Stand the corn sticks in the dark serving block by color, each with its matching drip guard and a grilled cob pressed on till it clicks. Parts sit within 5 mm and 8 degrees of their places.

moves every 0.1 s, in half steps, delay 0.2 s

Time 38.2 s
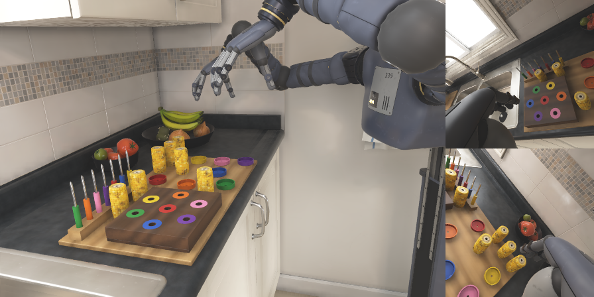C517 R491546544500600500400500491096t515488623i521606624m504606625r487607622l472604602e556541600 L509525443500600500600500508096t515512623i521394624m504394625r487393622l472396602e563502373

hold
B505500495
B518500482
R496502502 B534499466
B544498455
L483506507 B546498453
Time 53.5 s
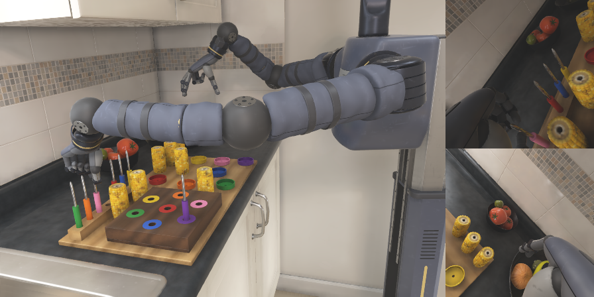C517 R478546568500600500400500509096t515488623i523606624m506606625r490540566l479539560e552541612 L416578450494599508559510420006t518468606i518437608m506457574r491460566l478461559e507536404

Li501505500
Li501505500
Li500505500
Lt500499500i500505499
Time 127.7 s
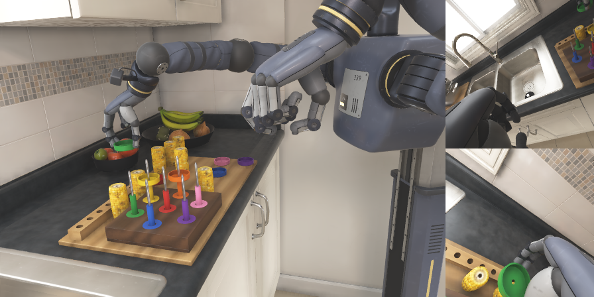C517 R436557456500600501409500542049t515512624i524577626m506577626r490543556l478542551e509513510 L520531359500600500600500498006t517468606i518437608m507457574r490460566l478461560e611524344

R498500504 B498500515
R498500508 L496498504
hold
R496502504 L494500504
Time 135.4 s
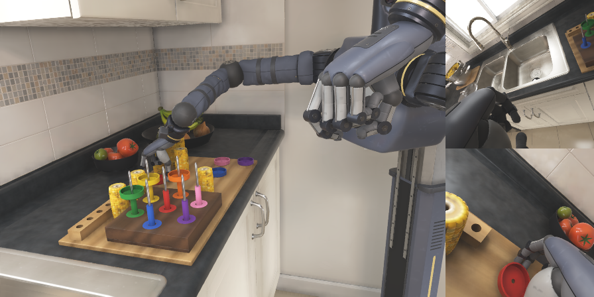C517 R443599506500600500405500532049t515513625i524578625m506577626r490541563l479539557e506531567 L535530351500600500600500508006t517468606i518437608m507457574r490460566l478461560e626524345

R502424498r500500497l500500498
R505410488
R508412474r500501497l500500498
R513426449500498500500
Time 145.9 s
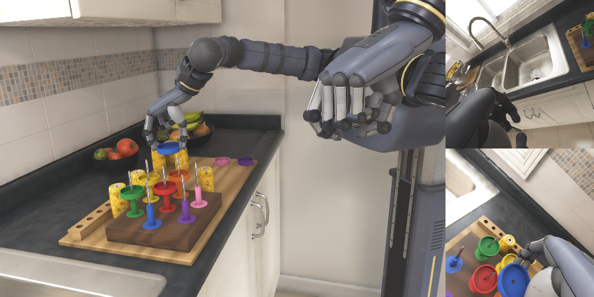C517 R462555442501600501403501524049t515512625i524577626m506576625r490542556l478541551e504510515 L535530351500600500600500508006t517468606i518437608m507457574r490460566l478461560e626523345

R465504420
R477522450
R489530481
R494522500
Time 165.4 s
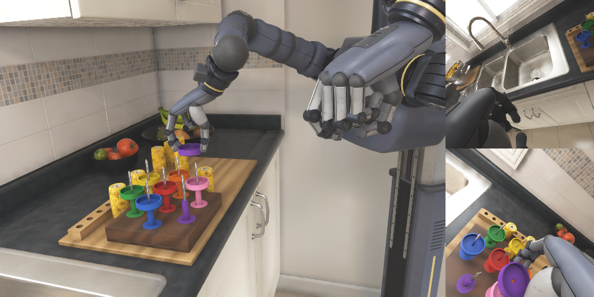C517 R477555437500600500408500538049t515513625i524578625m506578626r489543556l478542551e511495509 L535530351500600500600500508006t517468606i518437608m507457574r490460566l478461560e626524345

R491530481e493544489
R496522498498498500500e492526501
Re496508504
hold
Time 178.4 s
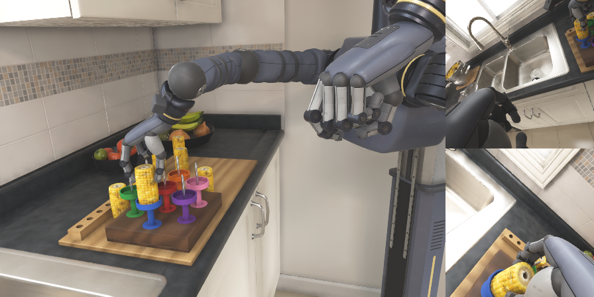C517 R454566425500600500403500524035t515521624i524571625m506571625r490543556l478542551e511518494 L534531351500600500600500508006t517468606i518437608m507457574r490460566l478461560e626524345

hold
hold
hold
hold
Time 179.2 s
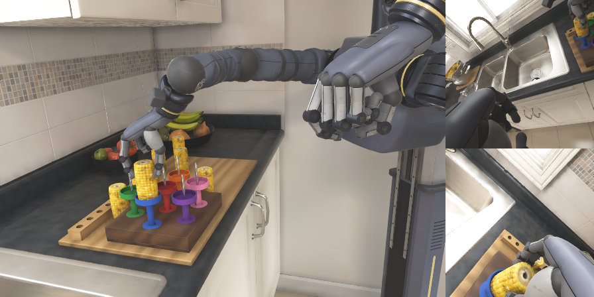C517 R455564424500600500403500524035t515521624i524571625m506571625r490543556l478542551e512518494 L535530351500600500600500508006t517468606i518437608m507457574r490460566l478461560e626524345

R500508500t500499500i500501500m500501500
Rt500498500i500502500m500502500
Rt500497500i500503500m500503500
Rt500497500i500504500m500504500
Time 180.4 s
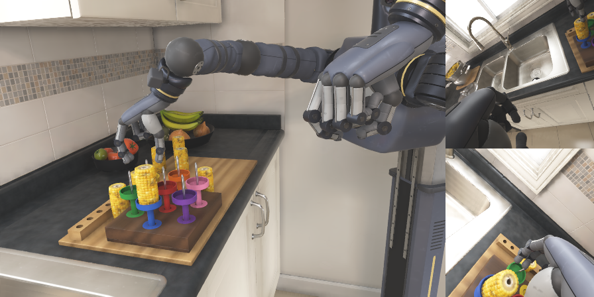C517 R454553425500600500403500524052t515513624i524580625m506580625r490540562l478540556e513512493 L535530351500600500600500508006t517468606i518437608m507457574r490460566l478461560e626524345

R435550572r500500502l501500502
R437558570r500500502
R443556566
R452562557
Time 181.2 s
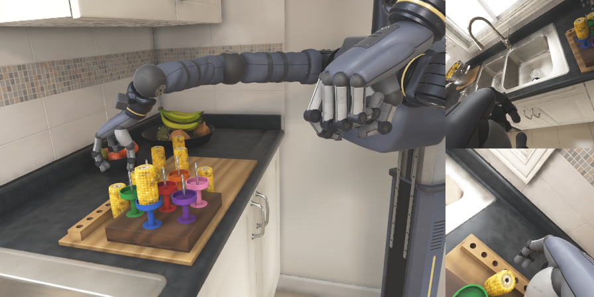C517 R431570452500600500403500523051t515513624i524580625m507580625r490540566l479539560e503522512 L535530351500600500600500508006t517468606i518437608m507457574r490460566l478461560e626524345

R502506500
hold
hold
R500514500
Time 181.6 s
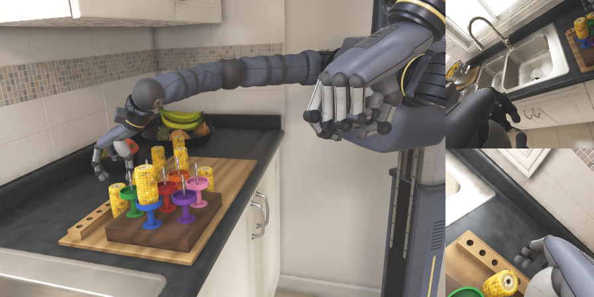C517 R429576453500600500403500523051t515513624i524580625m507580625r490540566l479539560e503525513 L535530351500600500600500508006t517468606i518437608m507457574r490460566l478461560e626524345

R500528498
R498538498
R498544500
R500540500
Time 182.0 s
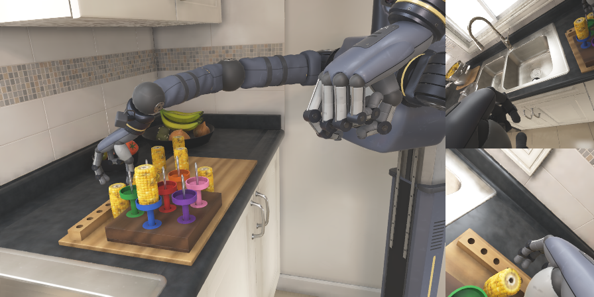C517 R429580453500600500403500523051t515513624i524580625m507580625r490540566l479539560e503528512 L535530351500600500600500508006t517468606i518437608m507457574r490460566l478461560e626524345

R500528502
R502516502
hold
R500498500
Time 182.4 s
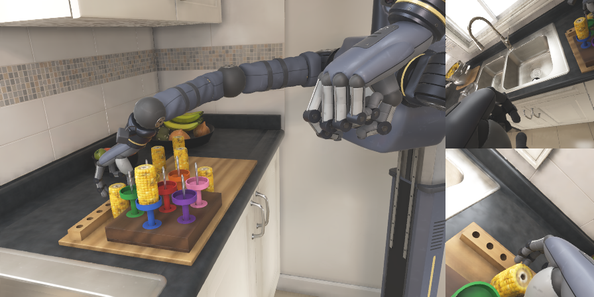C517 R429587453500600500403500523051t515513624i524580625m507580625r490540566l479539560e503531511 L535530351500600500600500508006t517468606i518437608m507457574r490460566l478461560e626524345

Rt500504500i500496500m500496500
Rt500505500i500495500
Rt500505500m500496500
Rt500505500i500495500m500496500
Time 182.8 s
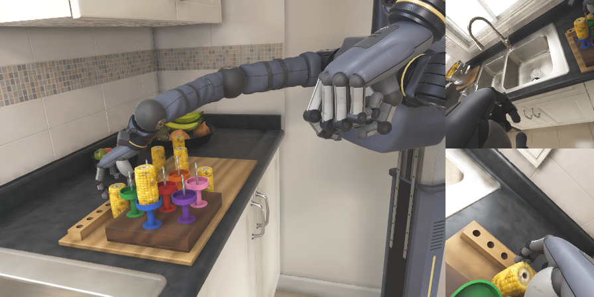C517 R429588453500600500403500523046t515516625i524577625m507577625r490540566l479539560e503531511 L535530351500600500600500508006t517468606i518437608m507457574r490460566l478461560e626524345

Rt500504500i500496500m500496500
Rt500504500i500496500m500496500
Rt500504499i499498500m500499500
Rt501516497i499494499m500494498r500500498l500500498
Rt502526493i498489498m499489497r500500497
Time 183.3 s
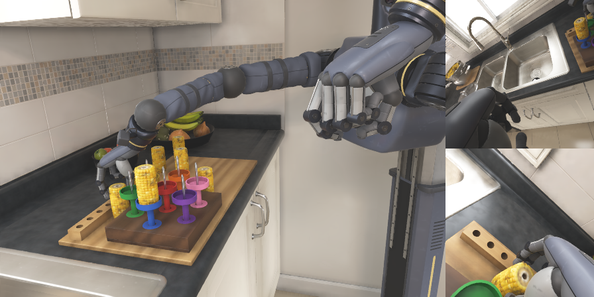C517 R429588453500600500403500523039t515519625i524573625m507573625r490540566l479539560e503531511 L535530351500600500600500508006t517468606i518437608m507457574r490460566l478461560e626524345

Rt503528492i498487497m499487496l501500497
R500498500t503528491i498484496m499485495r500500497
R500484500r500500497l501501498
R500464500t502527492l500500498
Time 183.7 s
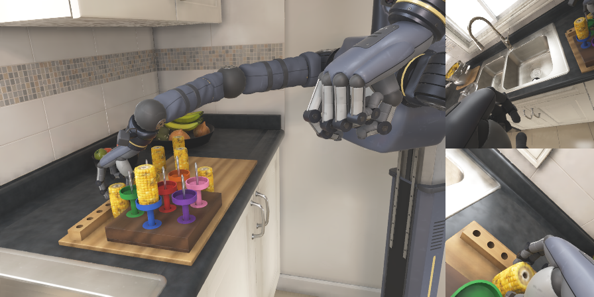C517 R429588453500600500403500523036t515522624i524573625m506573625r490540564l479540557e503531511 L535530351500600500600500508006t517468606i518437608m507457574r490460566l478461560e626524345

R500436502r500500497l500500498
R502414502
R502398500r500501497l500501498
R504394496
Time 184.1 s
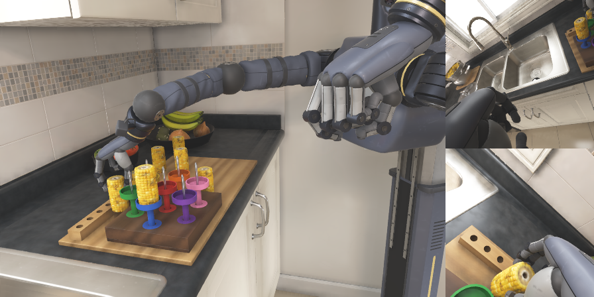C517 R429580453500600500403500524035t515522624i524572625m505573625r490540561l479540555e503527512 L534530351500600500600500508006t517468606i518437608m507457574r490460566l478461560e626524345

R515398483
R528410468t501527492r500501498l500501498
R543436453
R554462443
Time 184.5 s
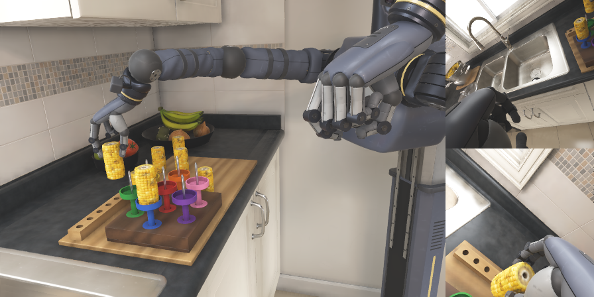C517 R431556451500600500403500523035t515522624i524572625m505573625r490541558l478541553e505513509 L535530351500600500600500508006t517468606i518437608m507457574r490460566l478461560e626524345

R545480451r500501499
R530488468
R513494487
R504498496
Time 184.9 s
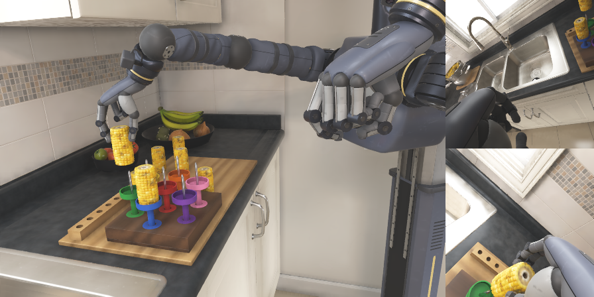C517 R441548440500600500403500523035t515522624i524572625m505573625r490542556l478542551e508509503 L535530351500600500600500508006t517468606i518437608m507457574r490460566l478461560e626524345

hold
hold
R500510500
R498522500
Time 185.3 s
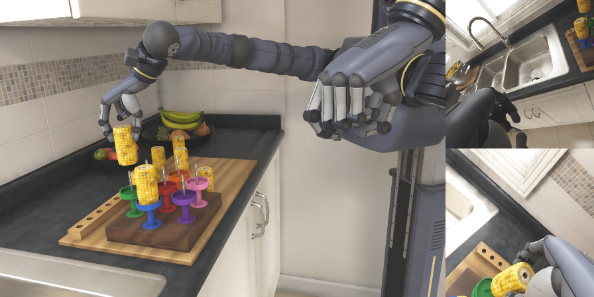C517 R442547439500600500403500523035t515522624i524572625m505573625r490542556l478542551e509509502 L535530351500600500600500508006t517468606i518437608m507457574r490460566l478461560e626524345

R498526500
R500528500
R500536500
R500546502e491530507
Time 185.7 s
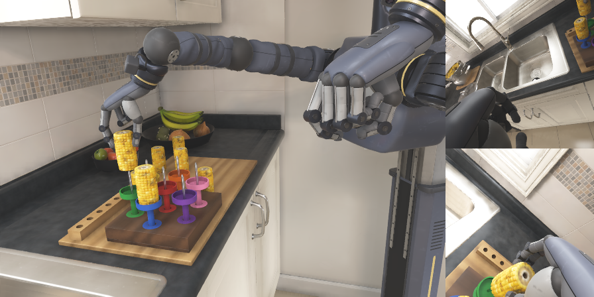C517 R442552438500600500403500523035t515522624i524572625m505573625r490542556l478542551e508512503 L535530351500600500600500508006t517468606i518437608m507457574r490460566l478461560e626524345

R502552502
R502554502
R500546502
R500534502
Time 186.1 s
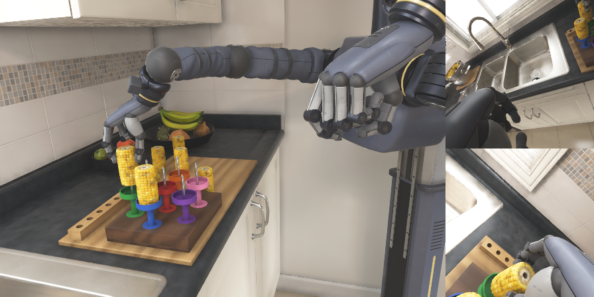C517 R442561438500600500403500523035t515522624i524572625m505573625r490542556l478542551e507517504 L535530351500600500600500508006t517468606i518437608m507457574r490460566l478461560e626523345

R502530500
R502538500
R498538500t503528491i498486497m501487496r499501500
hold
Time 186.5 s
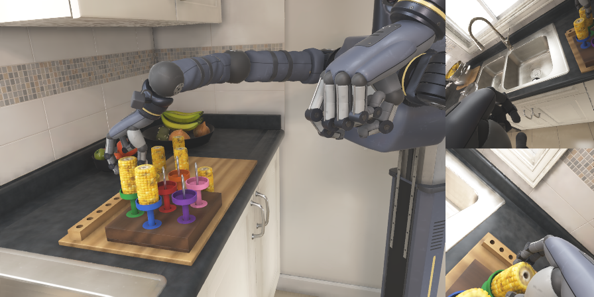C517 R443567439498600499403498524035t514522624i524572625m505572624r490542556l478542551e506520505 L536530351499600500600501508006t517468606i518437608m507457574r490460566l478461560e627523345

hold
R498534500
R498520500
R498504500
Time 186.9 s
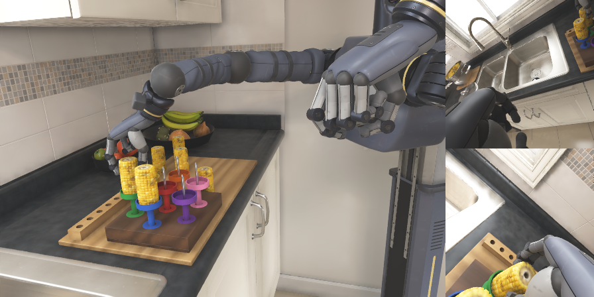C517 R442567439498600499403498524035t514522624i524572625m506573624r490543556l478542551e506520505 L536530351500600500600500508006t517468606i518437608m507457574r490460566l478461560e627523345

R498490498
R500478498
R502478500
hold
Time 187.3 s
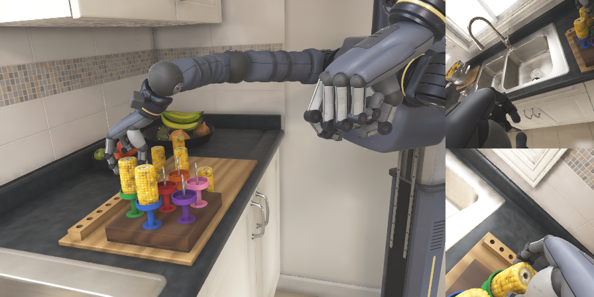C517 R442566439500600500403500523035t515522624i524572625m506573625r490543556l478542551e506519504 L534531351500600500600500508006t517468606i518437608m507457574r490460566l478461560e626524345

hold
hold
R498506500
R498514500t502522495i499489498m500489497
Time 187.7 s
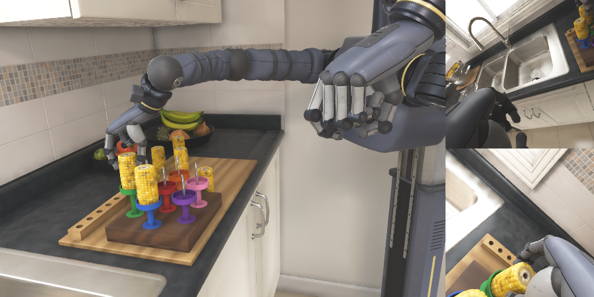C517 R442564439500600500403500523035t515522624i524572625m506573625r490543556l478542551e506518504 L535530351500600500600500508006t517468606i518437608m507457574r490460566l478461560e626523345

R500512500t501507499i500496499m500496499
R502508500t500499500i500501500m500501500
Rt500498500i499502500m500502500
R500500502t500497500i499503500m500503500
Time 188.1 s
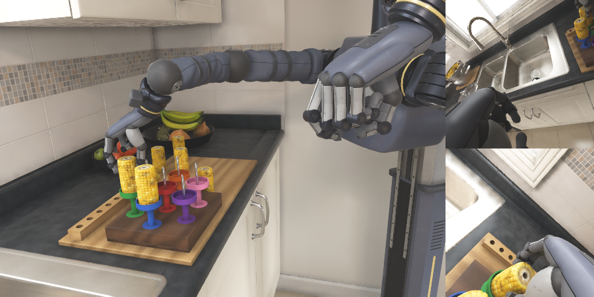C517 R442566438500600500403500523037t515521624i524572625m506573625r490543556l478542551e506519504 L535530351500600500600500508006t517468606i518437608m507457574r490460566l478461560e626523345

Rt500497500i500504500m500504500
R500498502t500494500i500507500m500506500r500498503l501498502
R500486500i500505500m500504500r500499503l501498505
R500468502r500498506l500499504
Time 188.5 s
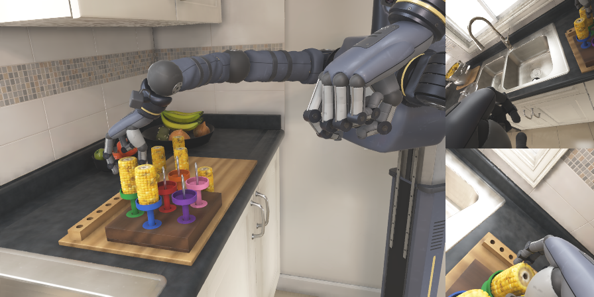C517 R442566439500600500403500523043t515518624i524576625m506576625r490543556l478542551e506519504 L535530351500600500600500508006t517468606i518437608m507457574r490460566l478461560e626523345

R499444508r500500504l500499503
R499432520500502500500r500500502l500500502
R495456550500506500500r500500502
R489492579500510500500r500500502l501500502
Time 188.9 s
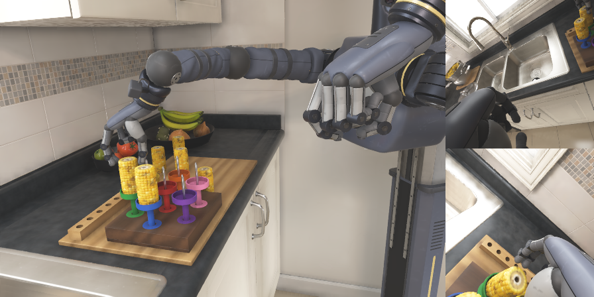C517 R442557440500600500403500524052t514513624i524580625m506580625r490541562l478539556e506514505 L535530351500600500600500508006t517468606i518437608m507457574r490460566l478461560e626523345

R484522595500512500500r500500502
R486536595500512498500r500500502l500500502
R488544591500512498500l500500502
R488548583500512500500e489528571
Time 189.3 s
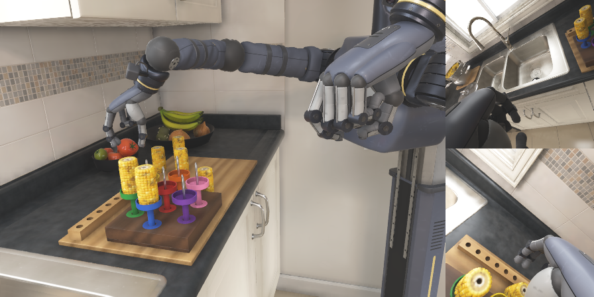C517 R439557457499600500405499531052t514513624i524580625m506580625r490541564l479539558e502514523 L535530351500600500600500508006t517468606i518437608m507457574r490460566l478461560e626523345

R492560566500510500500r500499501e492534554
R493568546500508500500e496536536
R496558524
R499540508
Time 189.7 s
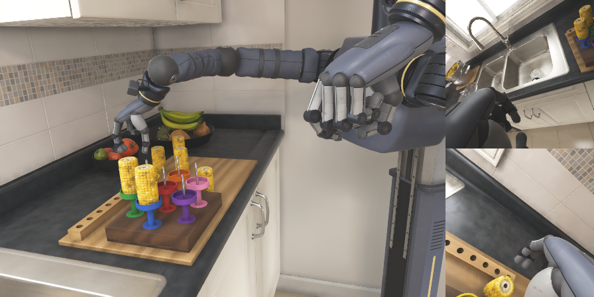C517 R437567472500600500408500538052t514513624i524580625m506580625r490541565l478539560e500519534 L535530351500600500600500508006t517468606i518437608m507457574r490460566l478461560e626524345

R500520502
hold
R500498500
hold
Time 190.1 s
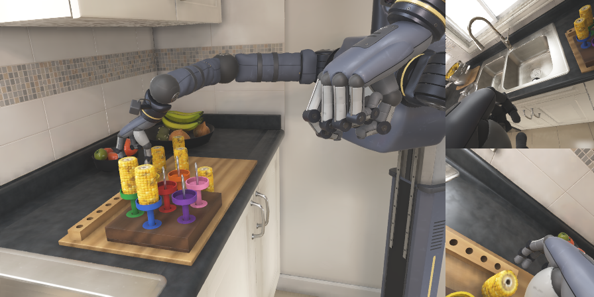C517 R437576475500600500408500540052t514513624i524580625m506580625r490540566l478539560e500523537 L535530351500600500600500508006t517468606i518437608m507457574r490460566l478461560e626524345

R500502500
R500512500
R500526500
R500538500
R500544500
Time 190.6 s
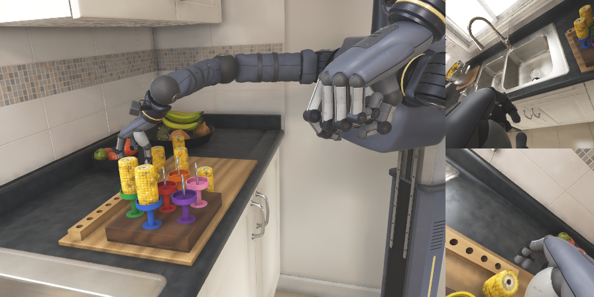C517 R437578475500600500408500540052t514513624i524580625m506580625r490540566l478539560e500525537 L535530351500600500600500508006t517468606i518437608m507457574r490460566l478461560e626524345

R500540500500500498500
R500530500
R502516500
hold
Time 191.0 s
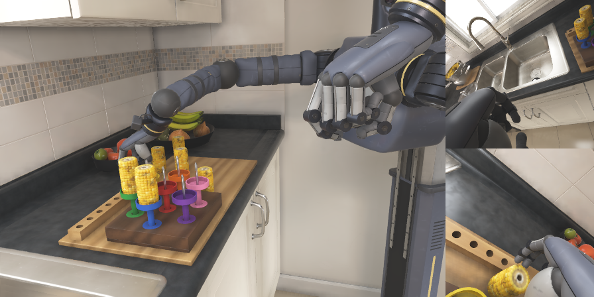C517 R437587475501600500408501540052t514513624i524580625m506580625r490540566l478539560e500529536 L535530351500600500600500508006t517468606i518437608m507457574r490460566l478461560e626524345

hold
R500498500t501505500i500496500m500496500
Ri500495500
Rt500505500i500495500m500496500
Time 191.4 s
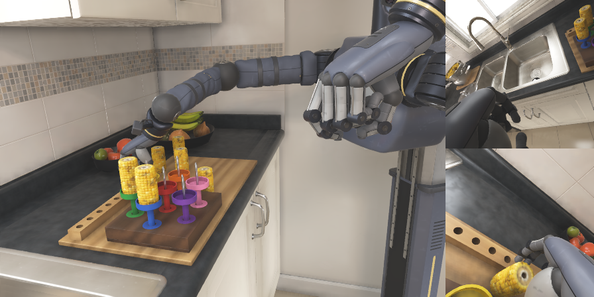C517 R437588475500600500408500540051t515514624i524580625m506580625r490540566l478539560e500529536 L535530351500600500600500508006t517468606i518437608m507457574r490460566l478461560e626524345

R500500500t500504500i500495500m500496500
Rt500504500i500495500m500496500
Ri500495500m500496500
Rt500499500i499500500m500496500
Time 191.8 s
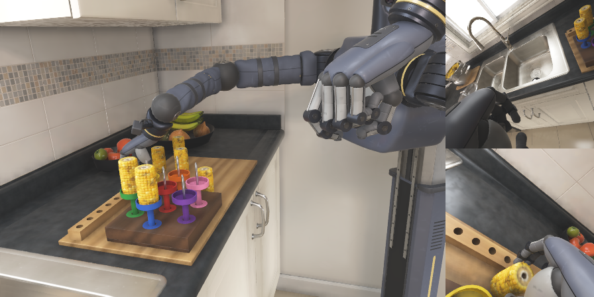C517 R437588475500600500408500540040t515519624i524573625m506574625r490540566l478539560e500529536 L535530351500600500600500508006t517468606i518437608m507457574r490460566l478461560e626524345

Ri500501500m500496500
Rt500506499i500496499m500499499
Rt501518497i500491498m500495498r500500497l501500498
R500498500t501519496i499491498
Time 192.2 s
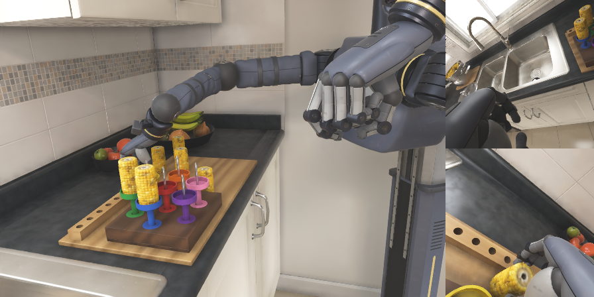C517 R437588475500600500408500540039t515518624i524573625m506571625r490540566l478539560e500529536 L535530351500600500600500508006t517468606i518437608m507457574r490460566l478461560e626524345

R500484500t502519496i499491498m500493498r500500497l501500497
R500466500t502519496i498489498m500492498r500500497l501500497
R500440500t502519496m500491498
R500418500t502521495i498488497m499491497r500500497l501500498
